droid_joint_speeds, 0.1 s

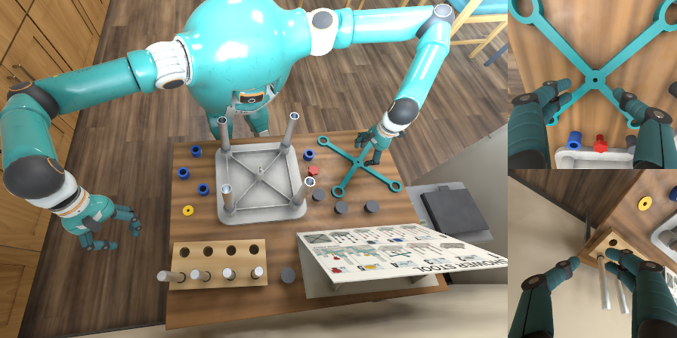R joints 3 92 47 105 97 -88 -92, 460 -476 205, 30 11 -95, -35 94 0, 36, tips 0 -27 145, 12 27 147, -12 27 147. L joints 109 95 -86 123 -88 73 36, 438 315 66, -1 0 -100, 96 -28 -1, 60, tips 0 39 145, 12 -38 146, -12 -38 146. Torso joints 315. Base. Camera 667 -246 787, -40 20 -89, 39 92 4

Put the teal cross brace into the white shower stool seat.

[0.00, 0.01, -0.01, 0.00, 0.00, 0.01, 0.00, 0.71, 0.000, 0.000, 0.000, 0.000, 0.000, 0.000, 0.000, 0.000, 0.000, -0.20, -0.09, -0.07, -0.07, -0.18, -0.19, 0.00, 0.52, 0.000, 0.000, 0.000, 0.000, 0.000, 0.000, 0.000, 0.000, 0.000, 0.000, 0.000, 0.000, 0.00]
